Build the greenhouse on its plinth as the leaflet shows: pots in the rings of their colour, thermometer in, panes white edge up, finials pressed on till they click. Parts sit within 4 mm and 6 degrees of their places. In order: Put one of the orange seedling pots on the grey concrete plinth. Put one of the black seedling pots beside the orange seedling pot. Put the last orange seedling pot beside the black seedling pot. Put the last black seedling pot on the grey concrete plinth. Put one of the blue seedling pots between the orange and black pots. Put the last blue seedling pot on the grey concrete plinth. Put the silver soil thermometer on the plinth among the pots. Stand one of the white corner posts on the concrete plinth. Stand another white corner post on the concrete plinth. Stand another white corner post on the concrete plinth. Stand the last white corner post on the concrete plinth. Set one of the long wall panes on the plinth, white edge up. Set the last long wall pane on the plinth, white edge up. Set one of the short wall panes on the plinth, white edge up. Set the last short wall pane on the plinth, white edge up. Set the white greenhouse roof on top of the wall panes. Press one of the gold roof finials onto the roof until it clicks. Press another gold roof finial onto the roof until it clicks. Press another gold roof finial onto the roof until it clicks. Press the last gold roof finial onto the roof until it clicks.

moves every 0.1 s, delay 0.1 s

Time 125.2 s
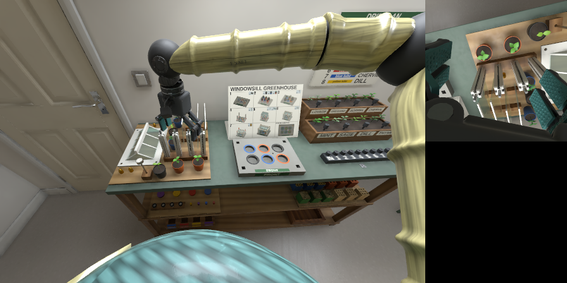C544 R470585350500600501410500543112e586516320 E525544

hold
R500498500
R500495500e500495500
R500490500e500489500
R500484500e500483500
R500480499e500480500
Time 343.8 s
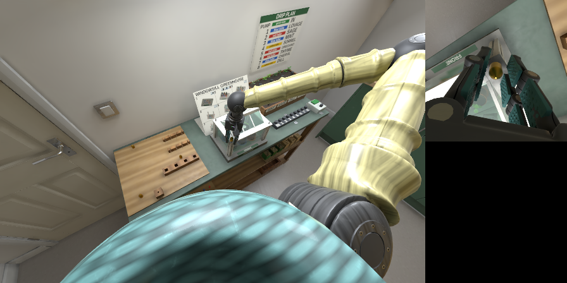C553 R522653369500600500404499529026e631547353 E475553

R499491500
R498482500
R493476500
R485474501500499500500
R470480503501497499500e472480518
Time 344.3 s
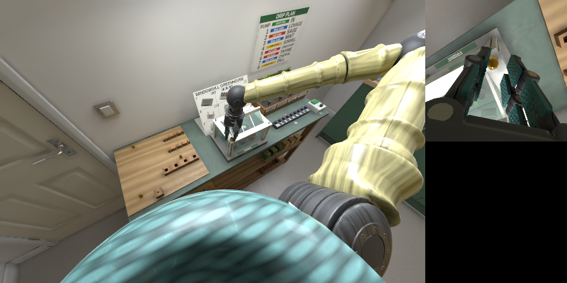C553 R519644370499600501404499528026e630543353 E475553

R456489506501496499500e454477529
R448498507501494500500e444478533
R446503506501493501500e441482531
R446506505502493501500e440487529
R446509506502492501508e441493527
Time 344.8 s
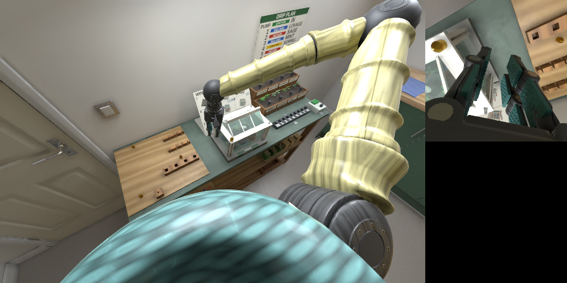C553 R494643373500600503402500518026e601532369 E475553

R445510507502491501500e442497524
R446512506502491501500e443499520
R447513506502491501500e444504518
R447512506502491501500e446505515
R448513506502490502500e447507512
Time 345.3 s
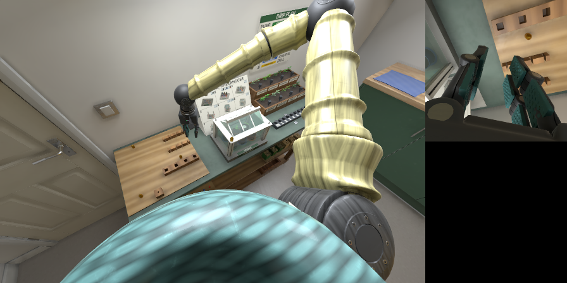C553 R465649376500600506400500502034e569532380 E475553

R447514506503490502500e448509510
R448515506503490501500e449511509
R448515506503490501500e450513507
R448515507503490501500e451513504
R448516507502490501500e452515502
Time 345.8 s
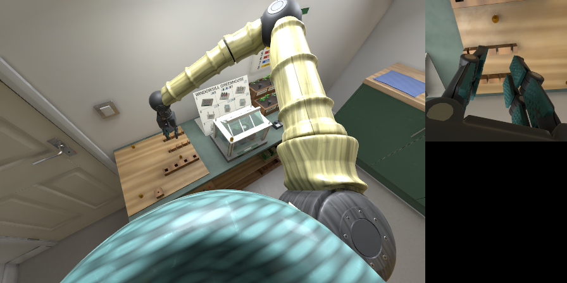C553 R437657380498600510401499483034e541538384 E475553

R448515507502490502500e455518501
R448516507503490502500e455518499
R449517506503490501500e454519497
R449517506503491501500e454519495
R450517507503492501500e457521494
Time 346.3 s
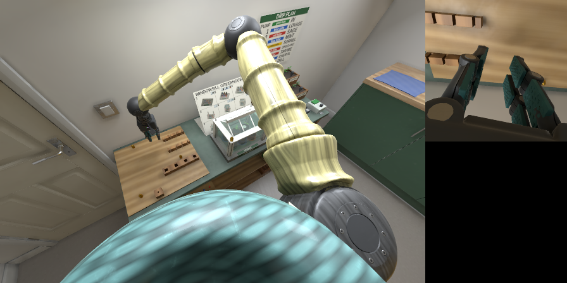C553 R409665383495599512406499466034e516548383 E475553

R449518507502492501500e456524492
R450518507502492501500e456525490
R450519507502493501500e458526488
R452521507502494501500e461529487
R454523506502495501500e460531485
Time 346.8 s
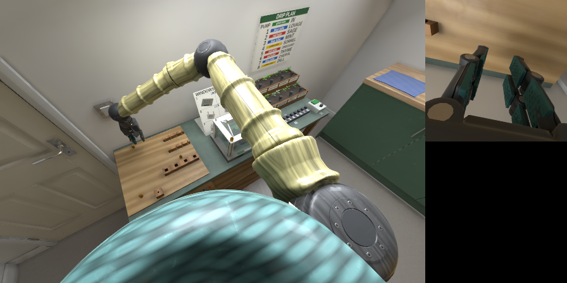C553 R382675386493599513412500453034e493562377 E475553

R462522506502496501500e467529486
R471521505502497501500
R484517504
R493513502
R499507502
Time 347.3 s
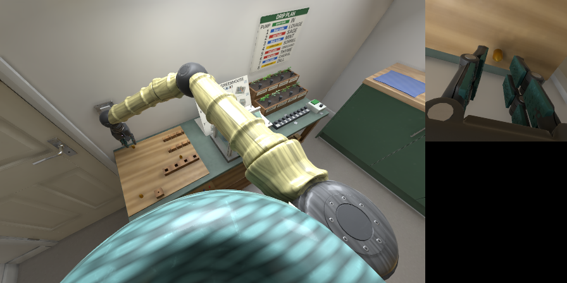C553 R369686388492599514414500450034e480574371 E475553

R500503500501500501500
hold
hold
hold
R501500501
R502500502
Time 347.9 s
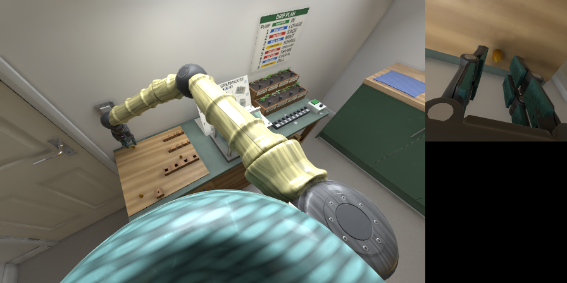C553 R369686388491598515414500450034e480574371 E475553

hold
hold
hold
R499506499
R498513498
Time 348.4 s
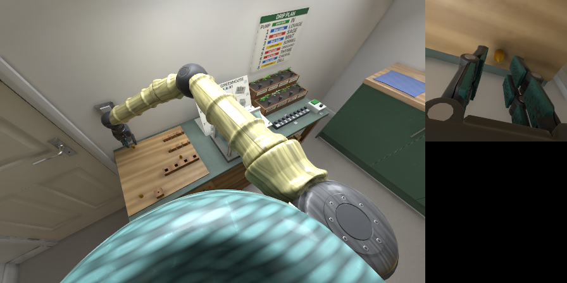C553 R369687389491598515414500450034e480575371 E475553

R498518498e495514497
R499519499e497516498
R501516499
R501512499
hold
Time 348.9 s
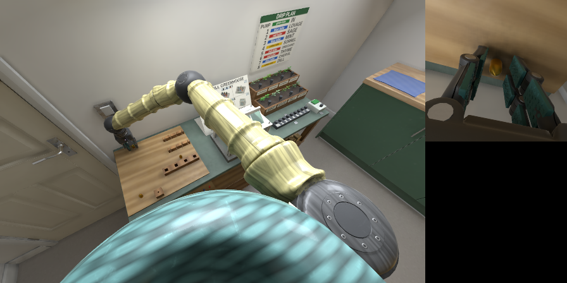C553 R369695388491598515414500450034e478580370 E475553

R499501500
hold
R500500500500500500466
hold
hold
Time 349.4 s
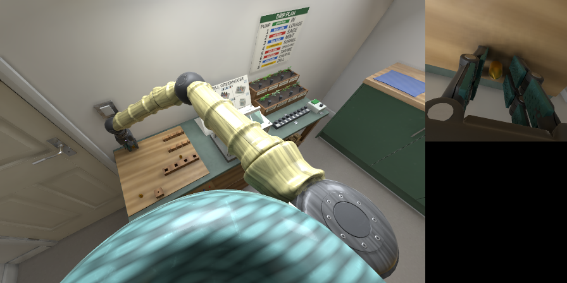C553 R369696388491598515414500450028e478581370 E475553

hold
hold
hold
R500495500
R501486500
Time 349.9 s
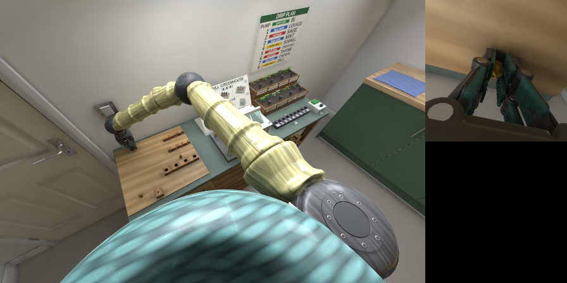C553 R369695388491598515414500450013e478580370 E475553

R509475502
R522466504499498500500e526473515
R534462506499496499500e538468519
R544465508499495498500e544470520
R548471508498494498500
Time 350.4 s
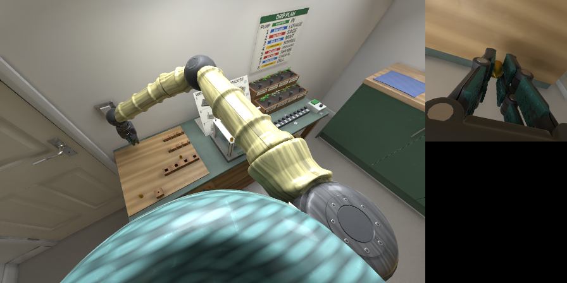C553 R382679390491598515416501445013e493566377 E475553

R550473508498493498500
R551476508498492498500e549477514
R553477509498491497500e551480512
R554479509498490497500e552483510
R554479509498490497500e554484508
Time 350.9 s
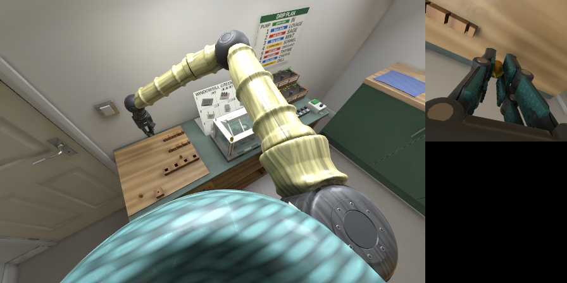C553 R409665394492599511426501433013e520552384 E475553

R554481508498490497500e553484505
R554481509498489497500e552486503
R554482509498489497500e553488501
R554482509497489497500e553491499
R555483509498489497500e553490496
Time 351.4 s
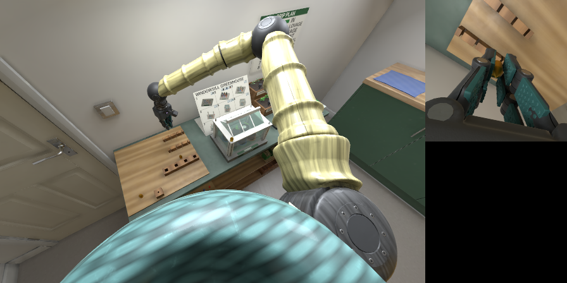C553 R438656399494600507440502420013e548546386 E475553

R555483509498489497500e553491494
R554484508498489497500e551493492
R554484508498489497500e551494490
R555485509498490497500e551496488
R556486509498491497500e551497486
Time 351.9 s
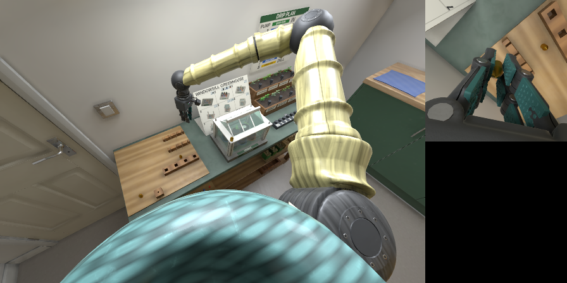C553 R467647404497600503457502410013e577542381 E475553

R555488509498491498500e549500485
R555489509498492498500e549501483
R551493508499493498500e544503483
R545499506499495498500e536505485
R532504505499497498500e524506490
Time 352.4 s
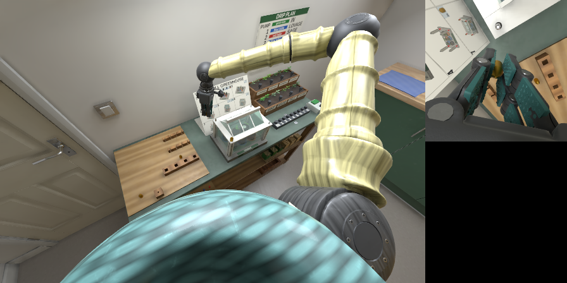C553 R494643408499600501470500405013e601543372 E475553

R518509503
R507510501
hold
R500500499
hold
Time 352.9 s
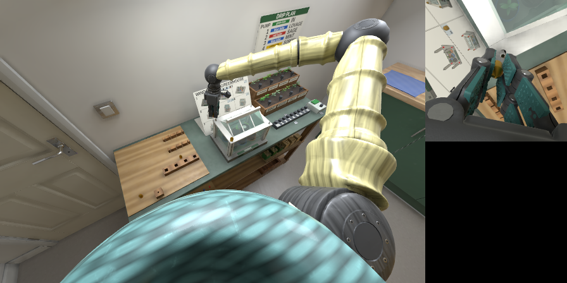C553 R499646409500600500471500404013e605545371 E475553

hold
R498500500
R499500499
R503501496
R506503494
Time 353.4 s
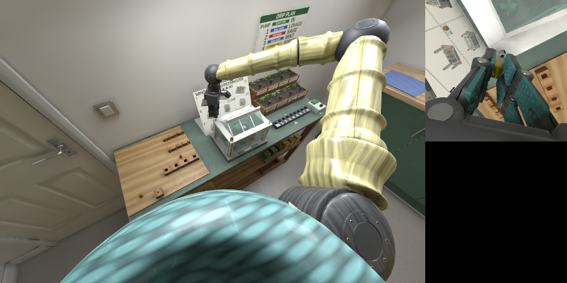C553 R500646408500600500471500404013e605545371 E475553

R506506494501499500500
R505508496
R502508498500500500500
R500506499
hold
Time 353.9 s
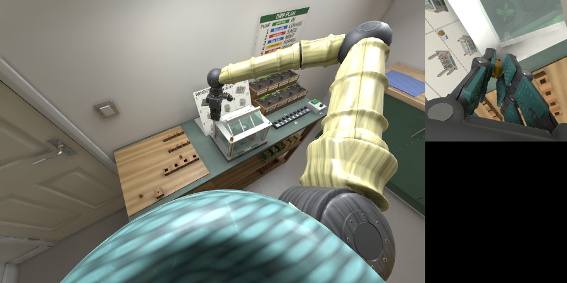C553 R502650407500600500471500404013e606546370 E475553

R500500499
hold
R500500500
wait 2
R499499499
R498499498
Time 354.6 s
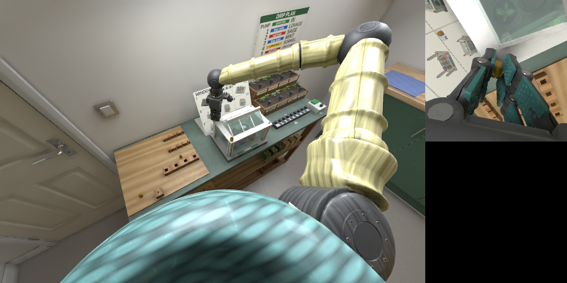C553 R502650407500600501471500404013e607546370 E475553

hold
hold
hold
R500504499
R500508499
R500511499e500508502
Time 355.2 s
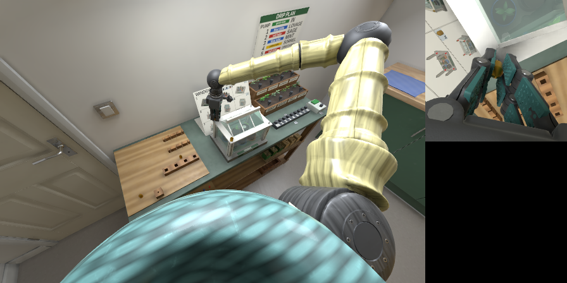C553 R502651406500600501471501404013e606546371 E475553

R500512499
hold
R501507499
R500502500
R500496500
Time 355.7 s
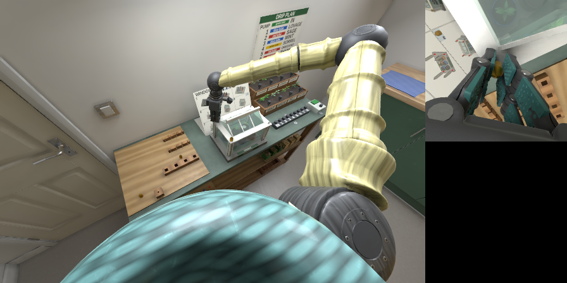C553 R502653407500600501472501404013e606548371 E475553

R500495499
hold
R500497498
R500498499
hold
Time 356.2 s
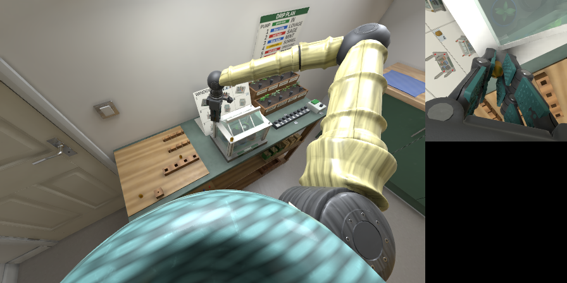C553 R502652406500600501472501404013e607547370 E475553

hold
R500500499
R500502499500500500512
R499502499
hold
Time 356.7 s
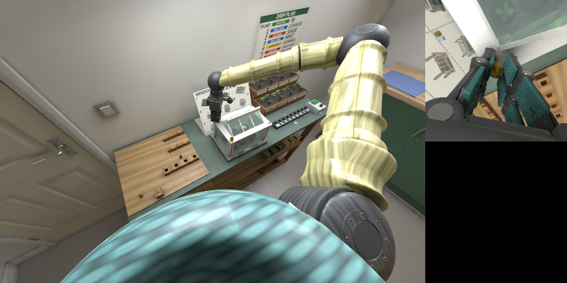C553 R502652406499600501471500404026e607547370 E475553

R499500500
R499499500
R499490500
R499481498
R494474494e501492497
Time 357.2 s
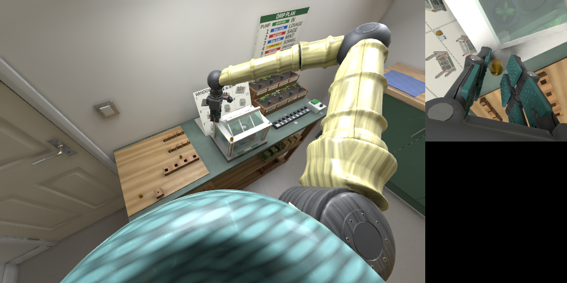C553 R502649406499600501471500404025e607546370 E475553

R487474488e497491499
R476483477e487489504
R465492467e474489510
R460501461e468491513
R460506460499500500508e465494514
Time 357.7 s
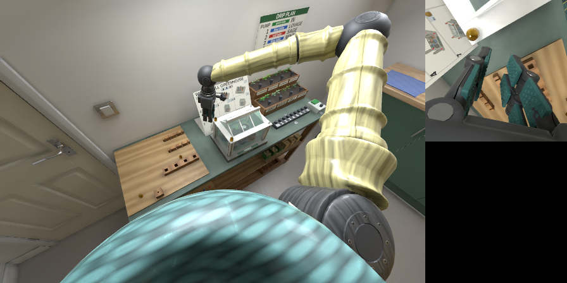C553 R488641393500600501472501404025e598540373 E475553

R461510461499500500500e461498515
R461512461e458499515
R460514461500499500500e456498514
R459514461e452499513
R459515460e450502512
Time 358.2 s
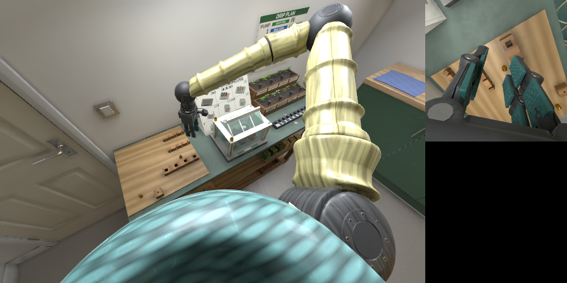C553 R467648372501600501472501404033e574539381 E475553

R461515461499499501500e451505510
R462516462e451508509
R462517463e449508507
R461518462e446509505
R460518461e444510502
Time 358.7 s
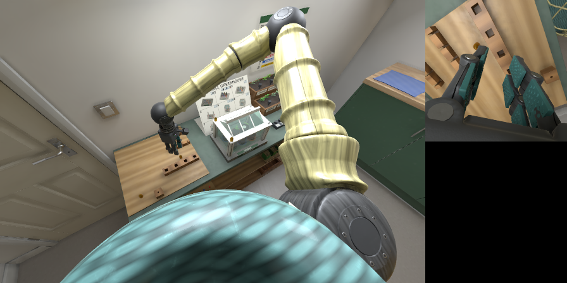C553 R446657352500600500473500404033e546542385 E475553

R462517461500499500500e445513500
R463518462e446515498
R462519463e445516495
R462519463e447517493
R462520463e449518491
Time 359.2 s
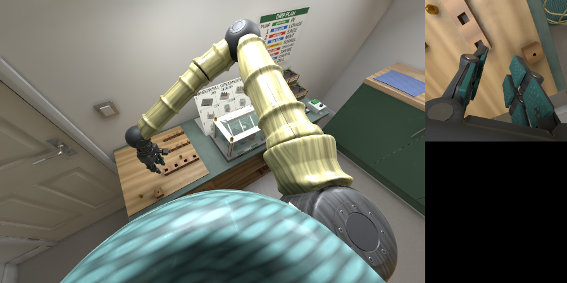C553 R426667331501600500474501403033e515550383 E475553

R463522463500499501500e450520489
R464523464e450522486
R466524466e454523485
R471524471e462522486
R477523478e470521488
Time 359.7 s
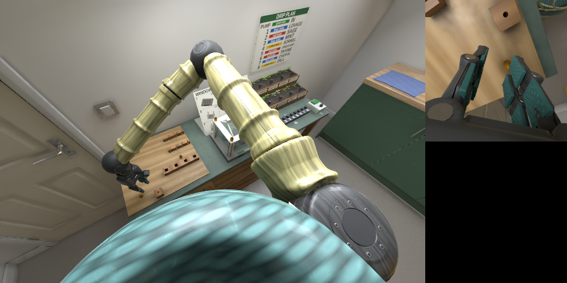C553 R408680313501600500475500403033e490561375 E475553

R487519488
R495514494
R499508499
hold
hold
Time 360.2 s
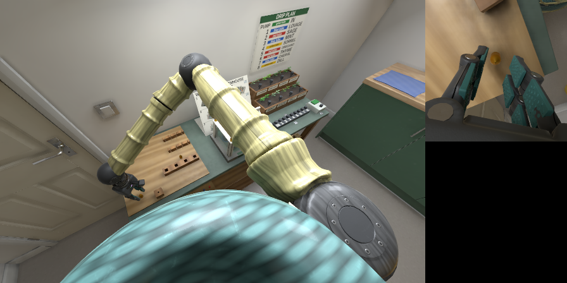C553 R404687310500600500475500403033e484567373 E475553

hold
hold
hold
R501500501
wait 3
R500506500
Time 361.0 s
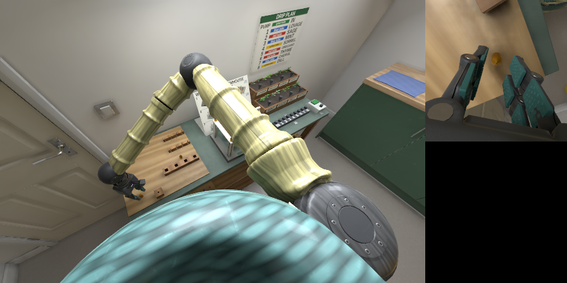C553 R404687310500600500475500403033e484567373 E475553

R500512499
R500518499e497513499
R500520500
R500517500
R500511500
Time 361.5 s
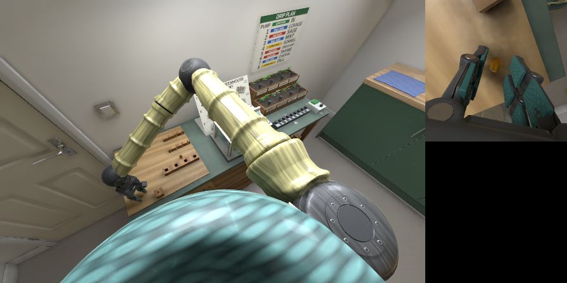C553 R404694310500600500475500403033e482572372 E475553

hold
hold
R500500500500500500466
hold
hold
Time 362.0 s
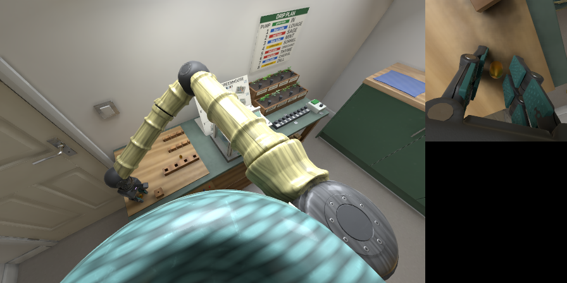C553 R404696310500600500475500403027e482573372 E475553

hold
R500498500
R500490500e503496503
R501479500e509489505
R508466503e513477506
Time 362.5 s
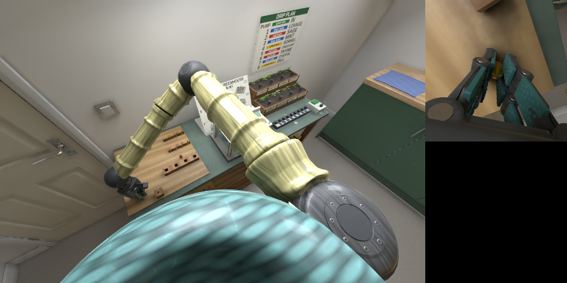C553 R404694310500600500475500403013e484571373 E475553

R516457505e521467509
R525454509e531464512
R534459512e538467513
R541464515e544469513
R544468515e550472514
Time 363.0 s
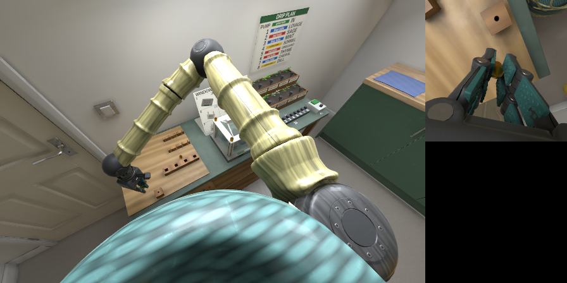C553 R416672314499600501475500403013e501553379 E475553

R547472516e553475512
R548475518e555477510
R550479519e558479508
R551481519499501499500e560481505
R551482520e563484502
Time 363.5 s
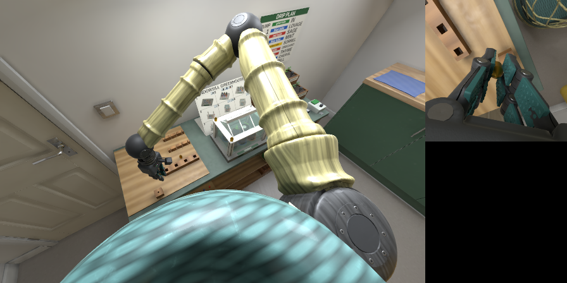C553 R442658323499600500475500403013e531541384 E475553

R551483521e565486499
R551485521e566489496
R552486522e568491492
R552487523501501499500e570493489
R551488523e571496485
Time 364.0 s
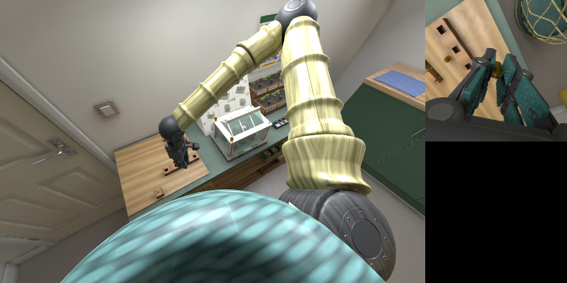C553 R469650335499600500474499403013e569535381 E475553

R550489524e571499481
R550489525e573502477
R551490526e572506473
R550491526e569510469
R550491528e567513465
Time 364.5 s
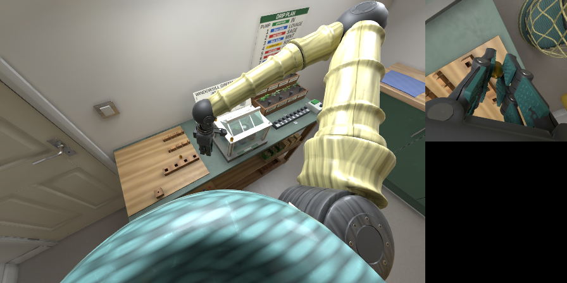C553 R496644348499600500473500404013e608538367 E475553

R550491529e564517462
R549492529500501499500e559521461
R548493529e553527461
R549493530
R548493531
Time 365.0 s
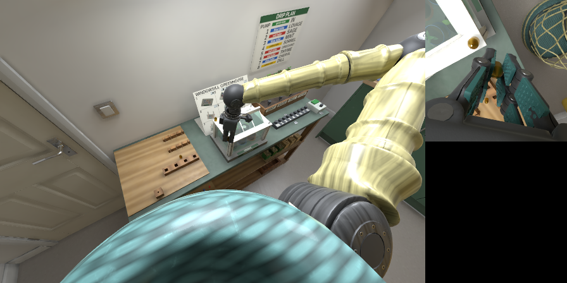C553 R522639363499600500472499404013e640551345 E475553

R548494532
R547495533501501498500
R547497533
R547498533
R547499533
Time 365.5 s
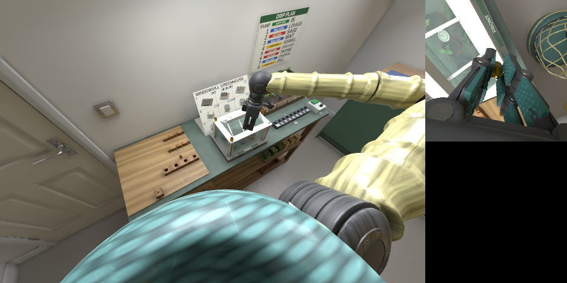C553 R547636380499600500472500404013e656568327 E475553

R546501534
R545504534
R544509533
R537515527
R527519520
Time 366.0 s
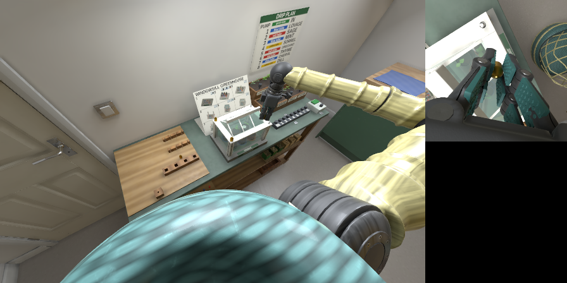C553 R571639398499600500472500404013e661579318 E475553

R515518511
R506514504
R501508500
hold
R497499499
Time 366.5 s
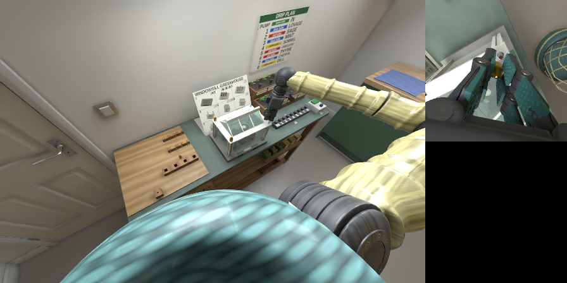C553 R576646402500600500472500404013e660579317 E475553

hold
R499500499
R503502497
R506504495
R506507496
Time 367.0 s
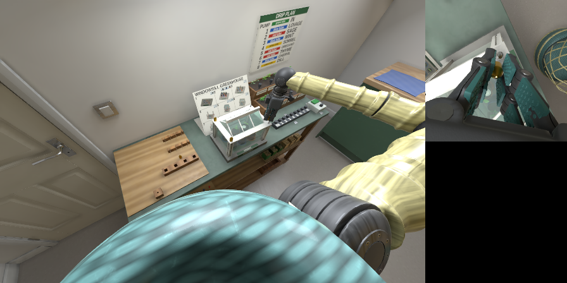C553 R577646401500600500472500404013e662581316 E475553

R505508498500501500500
R503508499
R501507500
hold
R499500499
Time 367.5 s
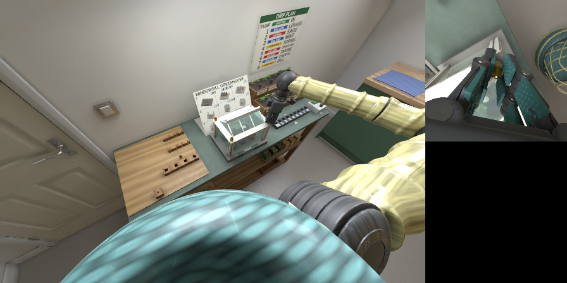C553 R579651401500600500471500404013e662582315 E475553

hold
hold
R498498499
hold
R498499499
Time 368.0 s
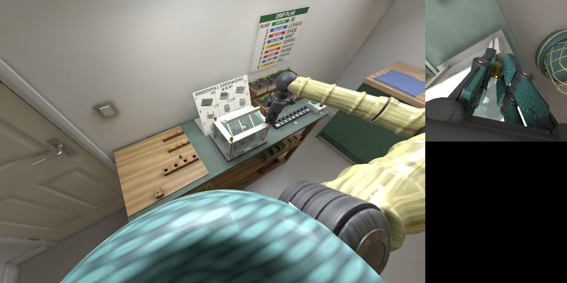C553 R579650401500600500471500404013e662582315 E475553

R498499498
hold
hold
R499503499
R499508499
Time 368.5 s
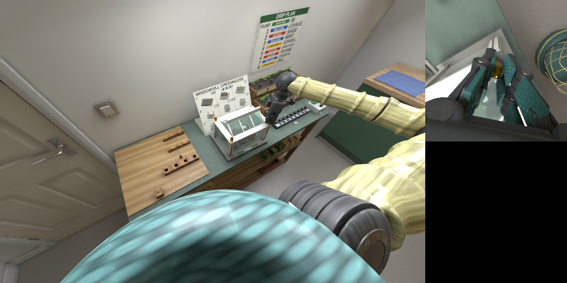C553 R579650400500600500471500404013e663582315 E475553

R499511500
R499511500
hold
R500506499
R500500499
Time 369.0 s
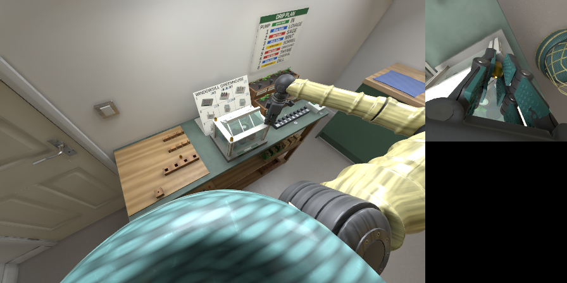C553 R579653401501600501471501404013e663582316 E475553

R500495499
R499494499
hold
R498496498
hold
